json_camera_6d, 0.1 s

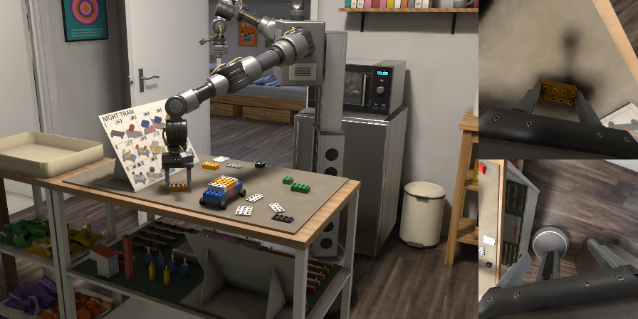R -101 -452 2453, 0 96 29, -3 -29 96, 110. L -220 94 1769, 0 96 29, -99 4 -13, 63. Base. Camera 637, 0 -96 -29
{"right": {"position": [-0.101, -0.452, 2.453], "rotation": [-1.000, 0.005, -0.028, -0.028, -0.293, 0.956], "gripper": 0.110}, "left": {"position": [-0.220, 0.094, 1.769], "rotation": [0.138, 0.290, -0.947, -0.990, 0.037, -0.133], "gripper": 0.063}, "base": [0.000, 0.000, 0.000]}

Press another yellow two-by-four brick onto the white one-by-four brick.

{"right": {"position": [-0.101, -0.452, 2.453], "rotation": [-1.000, 0.005, -0.028, -0.028, -0.293, 0.956], "gripper": 0.110}, "left": {"position": [-0.219, 0.091, 1.768], "rotation": [0.138, 0.290, -0.947, -0.990, 0.037, -0.133], "gripper": 0.053}, "base": [0.000, 0.000, 0.000]}
